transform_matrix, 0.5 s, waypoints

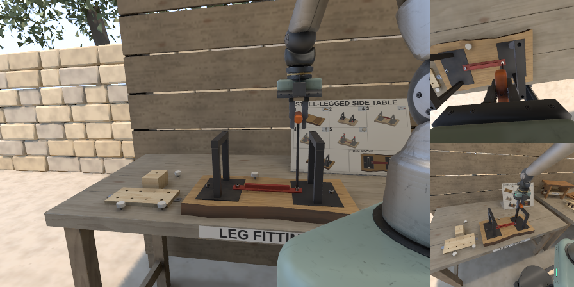R 458 -166 234, 0 0 -100, -70 -72 0, 19. Camera -85 379 355, 86 -45 -22, -47 -88 -4
matrix: 0.716 -0.699 0.002 0.458 -0.699 -0.716 0.000 -0.166 0.001 -0.001 -1.000 0.234; gripper: 0.019

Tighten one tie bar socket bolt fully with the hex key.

matrix: 0.716 -0.698 0.002 0.458 -0.698 -0.716 0.000 -0.166 0.001 -0.001 -1.000 0.229; gripper: 0.000
